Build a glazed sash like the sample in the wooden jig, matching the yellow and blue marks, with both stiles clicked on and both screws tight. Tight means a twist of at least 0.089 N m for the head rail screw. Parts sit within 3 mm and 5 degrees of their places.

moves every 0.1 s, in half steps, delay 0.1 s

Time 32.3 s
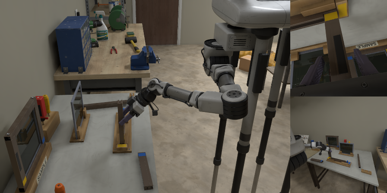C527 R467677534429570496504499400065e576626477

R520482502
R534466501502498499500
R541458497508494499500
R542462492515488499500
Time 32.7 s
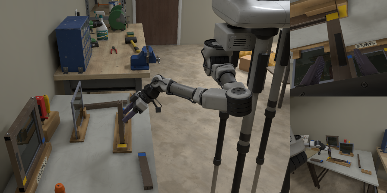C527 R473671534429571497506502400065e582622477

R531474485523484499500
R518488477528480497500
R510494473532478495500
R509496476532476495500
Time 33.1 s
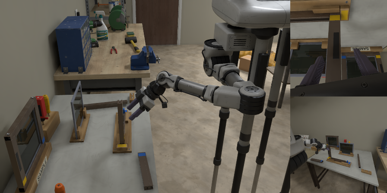C527 R478667530431572501520521404065e592623478

R509496476530476496500
R507498477530476494500e525524504
R507498478530476494500e521526506
R506498479530476494500
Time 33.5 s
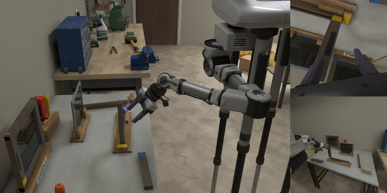C527 R479666525433574505538540417065e598628479

R506498479530476494500
R506498479529476492500
R506498479529476492500
R506500481529476492500
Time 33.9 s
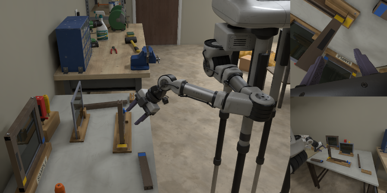C527 R481666520436576511556556439065e601631480

R506500481527476493500
R506498481527476493500
R506498481528476490500
R504500482528476490500
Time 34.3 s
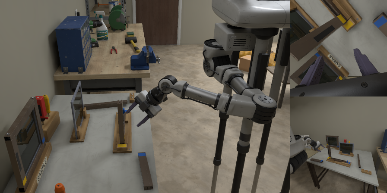C527 R482666516438577515568562460065e604634481

R504500482528474490500
R505500484528474488500
R505498484526476489500
R505498484526476489500
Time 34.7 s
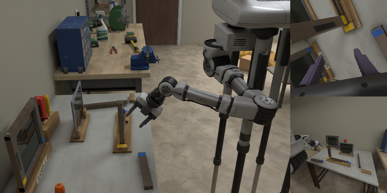C527 R483666513441579520578562486065e604635482

R504500482526474489500
R504500482526474489500
R505500484527474486500
R505500484527474486500
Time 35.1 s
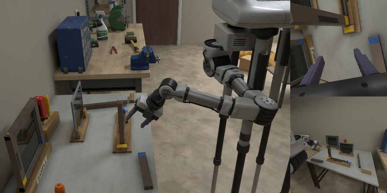C527 R484666509444579524583554514065e605636482

R505500484525476487500
R505500484525476485500
R505500484525474485500
R503500484525474485500
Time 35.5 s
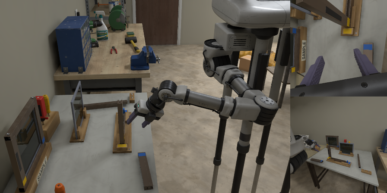C527 R485666506447580529583540539065e605635482

R505502484523474486500
R505502484523474486500
R505502484524474483500
R505502484524474483500
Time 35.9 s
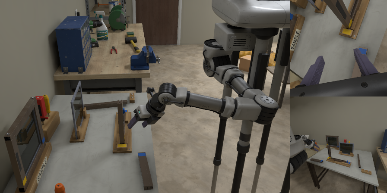C527 R486666502451580533576522561065e604634481

R503504484522474484500
R505504484521474482500
R506504485523474481500
R506504485521474482500
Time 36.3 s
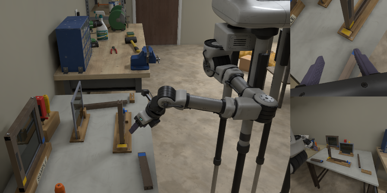C527 R488667498454581538562498578065e604632481

R505504484521474482500
R505504484521474482500
R503506484521474480500
R504506486521474480500
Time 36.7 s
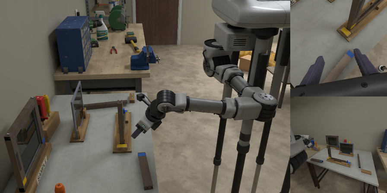C527 R488668495458581541546480586065e602630480

R506506485521474480500
R506508485519474481500
R504508486519474481500
R504508486518474479500
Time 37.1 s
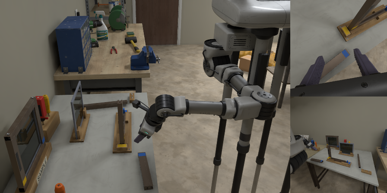C527 R489669492461580545524462589065e601629480

R504510486520476478500
R506510485520476478500
R506510485518474477500
R504510488516474478500
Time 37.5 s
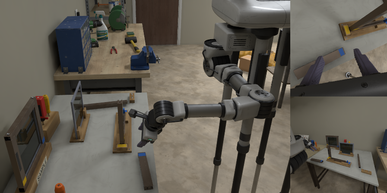C527 R491671489465580550500447585065e599626479

R504512488518474477500
R504514488518474477500
R504514488515474476500
R504514488515474476500
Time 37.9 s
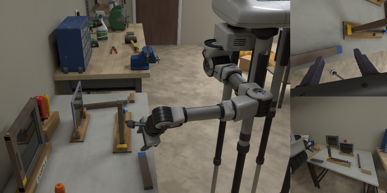C527 R492674486469579553474439575065e597624479

R505514490517476475500
R505516490517476475500
R503516490515474476500
R503516490515474476500
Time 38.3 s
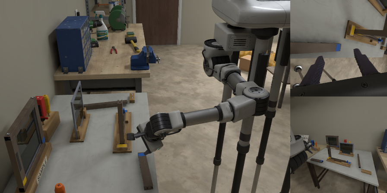C527 R493678484473578557449438560065e594623478

R503516490514476474500
R503518490512476475500
R503520490512476475500
R505518490514476472500
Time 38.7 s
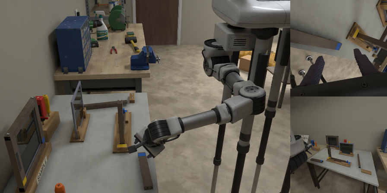C527 R493681482477576560428445543065e591622478

R506518492514476472500
R504520492512476473500
R503520490510476473500
R503520490512476473500
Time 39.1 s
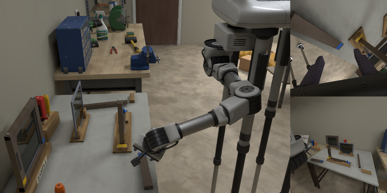C527 R494686480482575563412459523065e586622477

R505522490512476473500
R505524490511476471500
R502524489509476471500
R503524490509478471500
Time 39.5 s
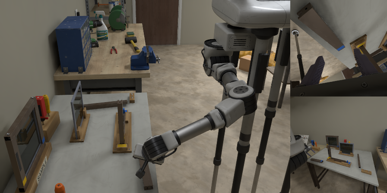C527 R495691478486573567402480501065e582622477

R503526490509478471500
R503530490507478472500
R504534494506484479500
R503534497504490488500
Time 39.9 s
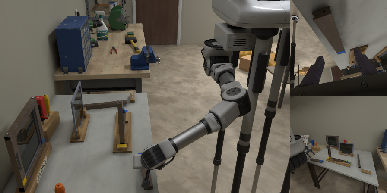C527 R496697476490572569401497488065e577624477

R500522500502496493500
hold
hold
hold
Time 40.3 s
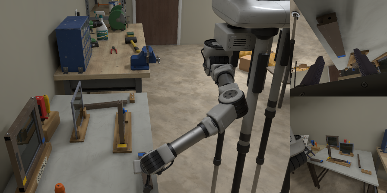C527 R496700476491571569401500486065e575626477

R503516501
R505534502502500499500
R505546502
R503548501
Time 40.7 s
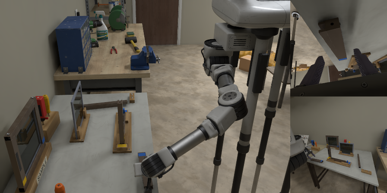C527 R497706477491571570401501486065e575629478

R500544500
R500534500
R500520500
hold
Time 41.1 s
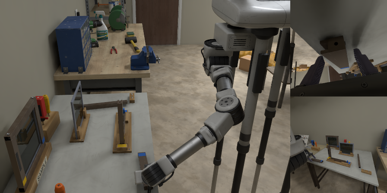C527 R497713477491571570401501486065e573634478

hold
R500500500500500500460
R500500500500500500460
R500500500500500500460
hold
R500500500500500500460
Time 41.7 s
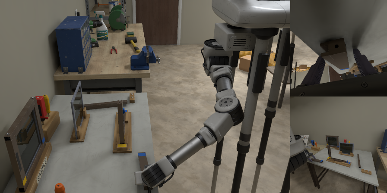C527 R497713477491571570401501486040e573634478

R500500500500500500460
hold
hold
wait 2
R499476503499502503500
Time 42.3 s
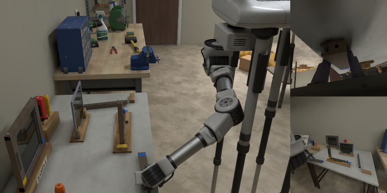C527 R497713477491571570401501486036e573634478

R498450507498502505500
R494428521494506513500
R490416539493510522500
R487408549490512527500
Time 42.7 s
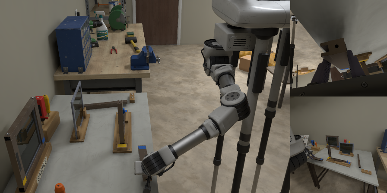C527 R496699481487573567401491491036e580625477

R486410551486514528500
R486414551484516529500e548458505
R485418549484516529500
R486422547484516529500
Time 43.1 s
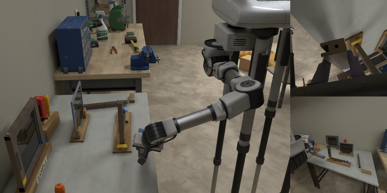C527 R492681492478577560405470504036e591615478

R486426547484516529500
R487434549482516527500
R487440553481516525500
R486446558481516525500
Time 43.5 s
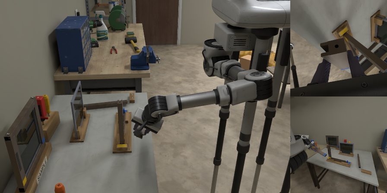C527 R489666503469579552414453521036e597607480

R485454560481516525500
R484462565481518524500
R481470568479518524500
R482478570477518525500
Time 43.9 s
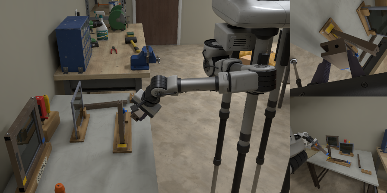C527 R486658516460581544428443539036e598601481

R482486572478516522500
R482492572477516520500
R482498572475518519500e470464506
R483500574475518519500e464484500
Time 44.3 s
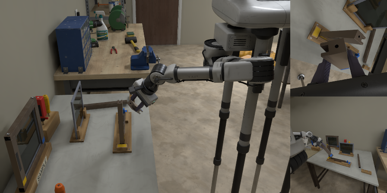C527 R481656532452581534444442559036e594593483

R483500574475518519500e458504493
R483498574475516519500e447502495
R483498574474516517500e437500496
R482498576472516516500e423500499
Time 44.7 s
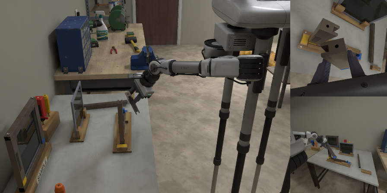C527 R478655548445580525460449576036e582592482

R482500576472516516500e411512501
R480498579471516514500e398512505
R481496580471516514500e388498519
R480496583468516513500e376504528
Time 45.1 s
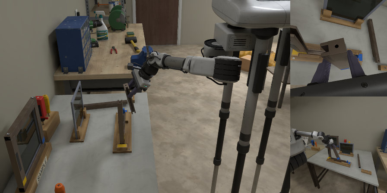C527 R473655565439578514475463590036e561593484

R479494587468516513500e368502545
R479492592470516512500e366506559
R477490594470516510500e368496577
R479492598471514508500e369506592
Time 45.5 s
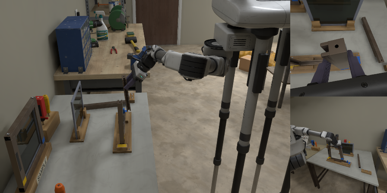C527 R468654584433574504488484598036e532594496

R480496596473512507500e384502599
R485514573481510506500
R490526544487506505500
R498520518
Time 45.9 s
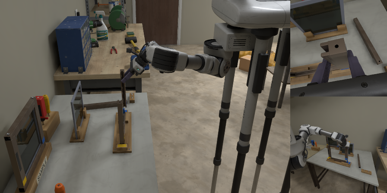C527 R465656600430571497496499600036e513594514

hold
hold
R500500500
R498502501
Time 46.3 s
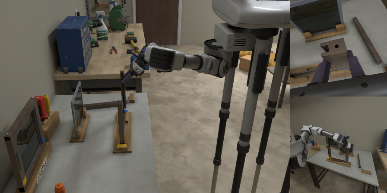C527 R465657601430571497496500600036e512595515

R495510498
R492518494499498503500
R494524496
R497528499
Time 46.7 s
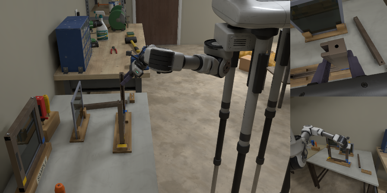C527 R463661600429570496495500600036e511597515

R500528500
R500528500
R500524500499500498500
R497520499
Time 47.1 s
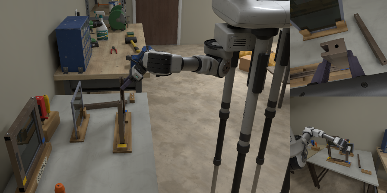C527 R463666600429571496495501600036e509600516

R497522499501500497500
R495528498501500496500
R493534498500500494500
R493538498
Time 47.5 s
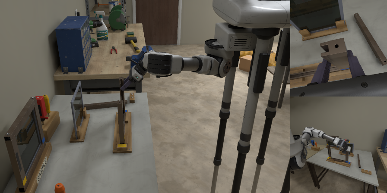C527 R463666600429570496495500600036e509601516

R493538498
hold
R496528499
R500518500500500494500
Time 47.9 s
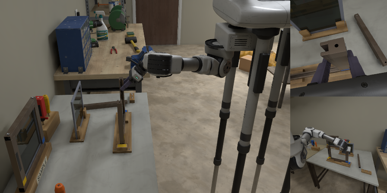C527 R463667600428570496495500600036e509601516

R502508499501500496500e502496499
R504498499501500497500e505490496
R504488499
R503482501
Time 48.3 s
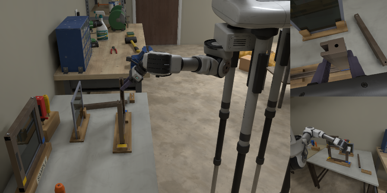C527 R463666600428570496495500600036e510600515

R503484501
R503492501
hold
hold
R503508501
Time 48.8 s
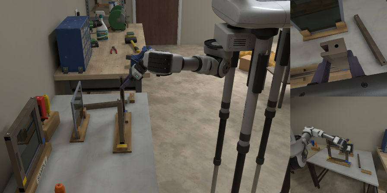C527 R463664600429570497495500600036e510599515

R501516502499500498529
R500514500
hold
R502502499500500500500
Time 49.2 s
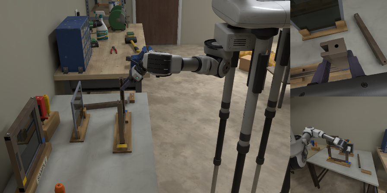C527 R463666600429570496495500600036e509600516

hold
hold
hold
hold
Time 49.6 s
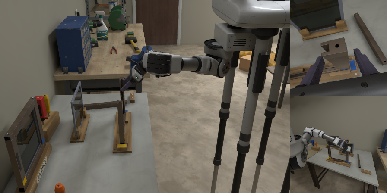C527 R463666600429570496495500600065e509600516

R502498499
R517484500
R534466501499502498481
R543444502497508497500
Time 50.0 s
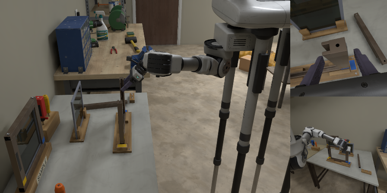C527 R467663600429571497495500600065e511598515

R544430504496514493500e527472480
R517428500492522490500e529496467
R484436495491528486500e532502464
R456456488491532486500
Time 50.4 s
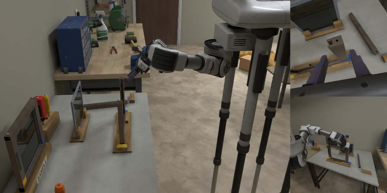C527 R472650600434575502508504600046e517595509

R444476485491534486500
R441488482492534488500
R443496481492534490500
R445498483492534490500
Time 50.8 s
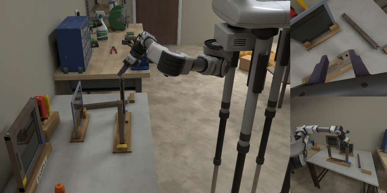C527 R460645597443582512533509594046e521597504

R446500485494536489500
R448502484495536491500
R449502481496536493500
R450502483497536492500
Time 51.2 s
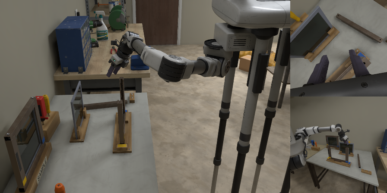C527 R447645593456587523560509580046e520602503

R450502483497536492500
R450502483498536494500
R450500483499536496500
R449500481501536496500
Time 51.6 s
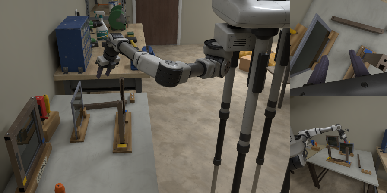C527 R436646589468589532579506561046e516608505

R447500482501536496500
R445502483501536497500
R445502481502538499500
R442502478504538499500
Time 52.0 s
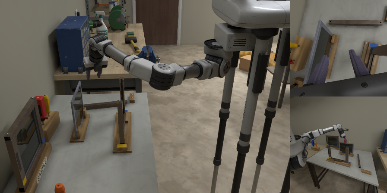C527 R426646586480590540591503540046e509613512

R437502477506536498500
R433506477506534500500
R431512477504532501500
R447526482504524501500
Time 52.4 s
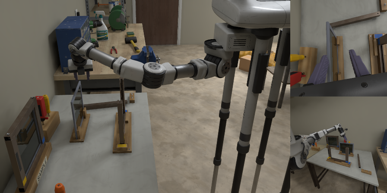C527 R413647581493588548599500514046e499615528

R469536490503514501500
R487528492501506502500
R494510496
hold
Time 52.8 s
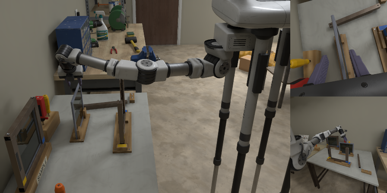C527 R407653579498587550600499504046e496617535

hold
R500500500
hold
R502506499
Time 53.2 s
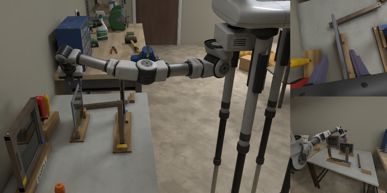C527 R407653579498587550600500505046e496616534

R503522501
R503538501497502499500
R502548499
R500548500500500500500
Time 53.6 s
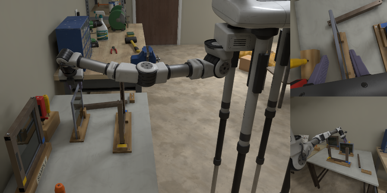C527 R408660579499587549600499504046e496620534

R499542498
R499526498
R500512500
hold
